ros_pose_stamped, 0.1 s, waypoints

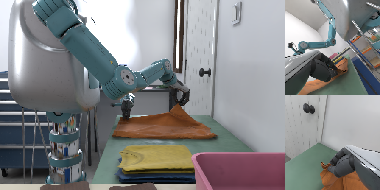R 511 114 892, -4 43 -90, 100 8 -1, 0, tips 14 44 122, 20 56 125, 3 55 124. L 257 143 809, -2 -72 -70, -12 69 -71, 0, tips 16 -45 122, 22 -55 125, 3 -51 123. Base. Camera 304 -1015 1097, 3 99 -15, 100 -3 1
right_pose: {position: {x: 0.5108, y: 0.1135, z: 0.8920}, orientation: {x: -0.663, y: -0.715, z: -0.150, w: 0.166}}
right_gripper: {position: 0.0000}
right_thumb: {thumb_x: 0.0139, thumb_y: 0.0435, thumb_z: 0.1223}
right_index: {index_x: 0.0199, index_y: 0.0561, index_z: 0.1249}
right_middle: {middle_x: 0.0027, middle_y: 0.0546, middle_z: 0.1238}
left_pose: {position: {x: 0.2567, y: 0.1435, z: 0.8092}, orientation: {x: 0.054, y: -0.919, z: 0.388, w: 0.031}}
left_gripper: {position: 0.0000}
left_thumb: {thumb_x: 0.0156, thumb_y: -0.0446, thumb_z: 0.1221}
left_index: {index_x: 0.0223, index_y: -0.0548, index_z: 0.1251}
left_middle: {middle_x: 0.0030, middle_y: -0.0511, middle_z: 0.1234}
base: {forward: 0.0000, left: 0.0000, turn_left: 0.000}

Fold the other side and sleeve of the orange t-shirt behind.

right_pose: {position: {x: 0.5101, y: 0.1131, z: 0.8922}, orientation: {x: -0.663, y: -0.716, z: -0.145, w: 0.163}}
right_thumb: {thumb_x: 0.0200, thumb_y: 0.0733, thumb_z: 0.1061}
right_index: {index_x: 0.0198, index_y: 0.0330, index_z: 0.1136}
right_middle: {middle_x: 0.0043, middle_y: 0.0451, middle_z: 0.1188}
left_pose: {position: {x: 0.2562, y: 0.1435, z: 0.8120}, orientation: {x: 0.055, y: -0.925, z: 0.374, w: 0.026}}
left_thumb: {thumb_x: 0.0194, thumb_y: -0.0735, thumb_z: 0.1059}
left_index: {index_x: 0.0190, index_y: -0.0309, index_z: 0.1131}
left_middle: {middle_x: 0.0044, middle_y: -0.0428, middle_z: 0.1192}
